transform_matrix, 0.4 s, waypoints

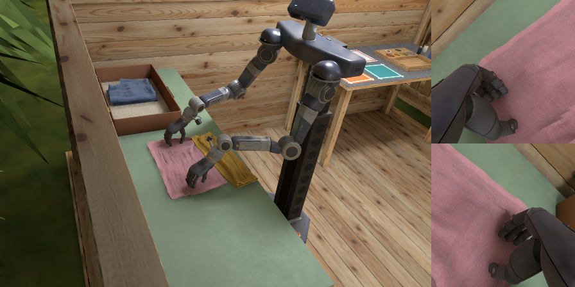R 571 -224 19, 0 0 -100, 100 -3 0, 44, tips 15 17 124, 21 76 126, 4 77 125, -12 77 121, -28 79 109. L 590 101 19, 0 0 -100, -100 3 0, 44, tips 15 -17 125, 21 -76 126, 4 -77 125, -12 -77 122, -28 -78 109. Base. Camera 1168 1273 1165, -40 -71 -58, -90 43 9
right matrix: 0.033 0.999 0.001 0.571 0.999 -0.033 -0.002 -0.224 -0.002 0.001 -1.000 0.019; gripper: 0.044; thumb: 0.015 0.017 0.124; index: 0.021 0.076 0.126; middle: 0.004 0.077 0.125; ring: -0.012 0.077 0.121; little: -0.028 0.079 0.109
left matrix: -0.033 -0.999 -0.003 0.590 -0.999 0.033 -0.004 0.101 0.004 0.003 -1.000 0.019; gripper: 0.044; thumb: 0.015 -0.017 0.125; index: 0.021 -0.076 0.126; middle: 0.004 -0.077 0.125; ring: -0.012 -0.077 0.122; little: -0.028 -0.078 0.109
base: 0.000 0.000 0.000

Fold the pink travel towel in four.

right matrix: 0.033 0.999 0.001 0.571 0.999 -0.033 -0.002 -0.224 -0.002 0.001 -1.000 0.013; gripper: 0.045; thumb: 0.014 0.017 0.124; index: 0.020 0.076 0.125
left matrix: -0.030 -1.000 -0.003 0.590 -1.000 0.031 -0.004 0.101 0.004 0.003 -1.000 0.017; little: -0.028 -0.079 0.109
